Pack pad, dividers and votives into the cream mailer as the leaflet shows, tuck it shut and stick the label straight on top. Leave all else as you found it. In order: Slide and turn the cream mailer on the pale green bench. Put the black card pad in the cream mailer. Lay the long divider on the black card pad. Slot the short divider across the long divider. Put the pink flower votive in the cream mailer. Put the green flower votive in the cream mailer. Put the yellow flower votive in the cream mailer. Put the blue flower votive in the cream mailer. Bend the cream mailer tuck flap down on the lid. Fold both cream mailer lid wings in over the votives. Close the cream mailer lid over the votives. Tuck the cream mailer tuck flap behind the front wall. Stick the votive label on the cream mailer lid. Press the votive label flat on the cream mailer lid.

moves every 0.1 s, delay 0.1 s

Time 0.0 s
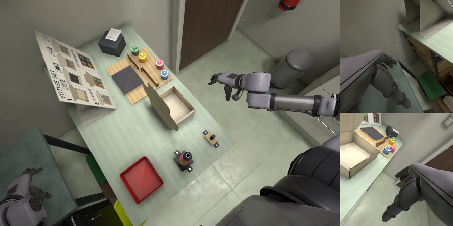C568 R561676350500600500439500579096t515488623i526605624m505606625r484606622l460602603e636592287 L374675244500600500561500421096t515512623i526395624m505394625r484394622l460398603e440644165

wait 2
Rr501490501l500498501
Rr504458494l505476507
Rr505437467l511447495
Rr503450447l512440467
Rr501479458l507463454
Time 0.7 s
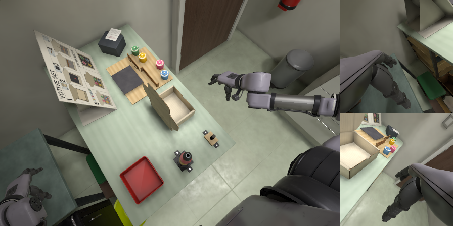C568 R561676350500600500439500579096t515488623i526605624m505606625r488561613l466573609e636592287 L374675244500600500561500421096t515512623i526395624m505394625r484394622l460398603e440644165

Rr500497480l501491467
Rr500499494l499502485
Rr500500495l500501494
R494500499500496500500t500504501i500497501m500496500
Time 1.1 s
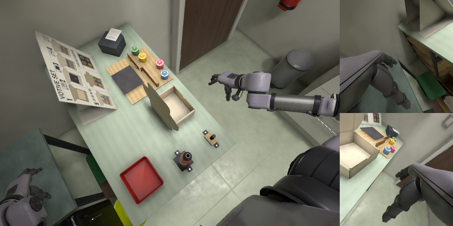C568 R561676350500600500439500579096t515488623i526605624m505606625r489539570l473538563e636592287 L374675244500600500561500421096t515512623i526395624m505394625r484394622l460398603e440644165

R482501496500489499500t500507501i499493501m500493500r500501498
R472501493500484499500t500509501i499490501m500490500
R467502491500480499500t500510500i499490500m500490500
R467503493500475498500t500510500i499491500m500489500
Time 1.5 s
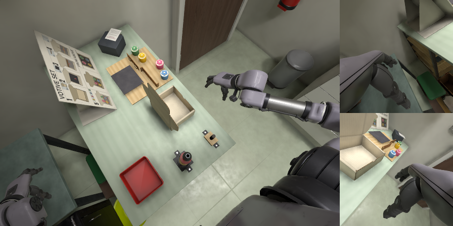C568 R555676348501600500430501571089t515495624i525598626m505599625r489540566l473537560e632605281 L374675244500600500561500421096t515512623i526395624m505394625r484394622l460398603e440644165

R466503493499471498500t500511500i499490500m500489500
R468503494499469499500t500511500i499490500m500489500
R472502494499468500500t500511500i499490500m500489500
R477502495499469500500t500511500i499490500m500489500
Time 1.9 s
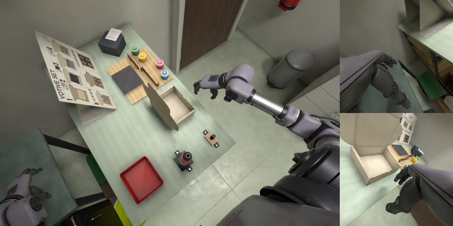C568 R541677345503600500408503538062t515508624i524585626m505585625r489540566l473537560e619624279 L374675244500600500561500421096t515512623i526395624m505394625r484394622l460398603e440645165

R480502495499469500500t500510500i499490500m500489500
R481502495499468500500t500509500i499495500m500495500
R482501496500469501500t500502500i499494500m500495500
R484501496500469501500t500503500
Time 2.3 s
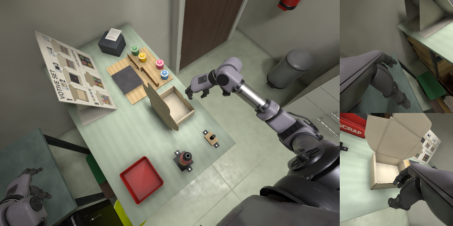C568 R533678343503600500400503499039t515519624i523574626m505573625r489540566l473537560e604633284 L374675244500600500561500421096t515512623i526395624m505394625r484394622l460398603e440644165

R486501496500469501500i500497499l500500499
R487500495499471501500t501513497i499493498m500494498r500500498l500500498
R488500495499475501500t500501500i500500499m500499500r500501500l500500499
R493500497500484500500i500502500m500501500r500500501l500500501
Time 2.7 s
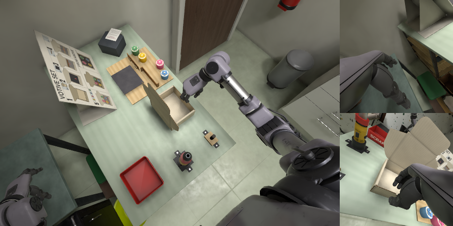C568 R525679341500600500412500452027t515526624i522568625m505568625r489540566l473537559e588638289 L374675244500600500561500421096t515512623i526395624m505394625r484394622l460398603e440645165

R498500499t499495501i500503501r500500501l500500501
Ri500501501
hold
hold
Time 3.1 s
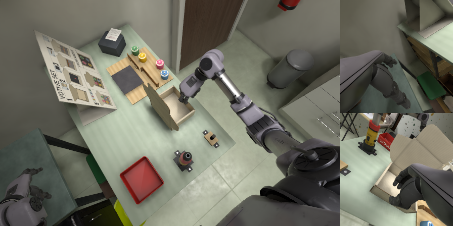C568 R523678340500600500420500440030t515524624i522569625m505569625r489540566l473537560e582639290 L374675244500600500561500421096t515512623i526395624m505394625r484394622l460398603e440644165

R499512501499500500500
R499524501
R499529500
R500524500
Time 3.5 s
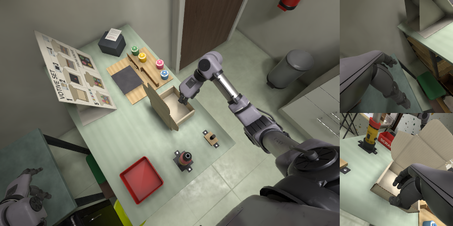C568 R523683340500600499420500440030t515524624i522569626m505569625r489540566l473537560e580640289 L374675244500600500561500421096t515512623i526395624m505394625r484394622l460398603e440644165

R501514500
hold
hold
Rt500501500i500498500m500499500
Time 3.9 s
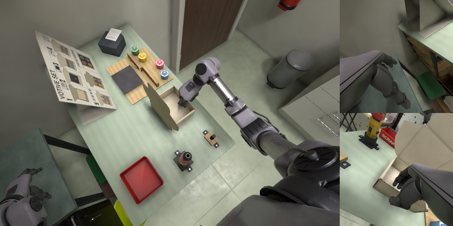C568 R523690340500600499420500440030t515524624i522569626m505569625r489540566l473537560e578642288 L374675244500600500561500421096t515512623i526395624m505394625r484394622l460398603e440644165

Rt500504500i499494500m500496500
hold
Rt500504500i499494499m500496500
Rt500503500i499494499m500496500
Rt500503500i500495500m500496500
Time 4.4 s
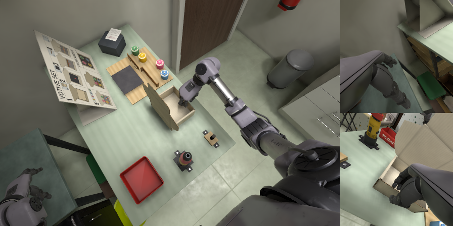C568 R523690340500600500420500440021t515528624i522563625m505565625r489540566l473537560e578642287 L374675244500600500561500421096t515512623i526395624m505394625r484394622l460398603e440644165

Rt500503500m500496500
Rt500504500i500496500m500496500
Rt500504500i500495500m500496500
Rt500504500i500495500m500495500
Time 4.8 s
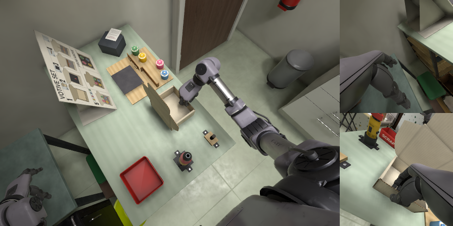C568 R523690340500600500420500440013t515531624i521558625m505561625r489540566l473537560e578642287 L374675244500600500561500421096t515512623i526395624m505394625r484394622l460398603e440644165

Rt500504500i500495500m500495500
Rt500504500i500496500m500495500
Rt500504500m500495500
Rt500501500m500500499
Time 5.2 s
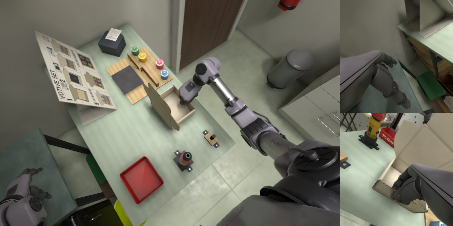C568 R523690340500600500420500440002t515536624i521553626m505554625r489540566l473537560e578642288 L374675244500600500561500421096t515512623i526395624m505394625r484394622l460398603e440644165

Rt501510496i499493497m500496497r500500499l500500499
Rt502520492i499488495m500492495r500500497l500500497
Rt503527488i499485493m500488494
Rr500500497l500500497
Rt504526488i499484493r500500497l500500498
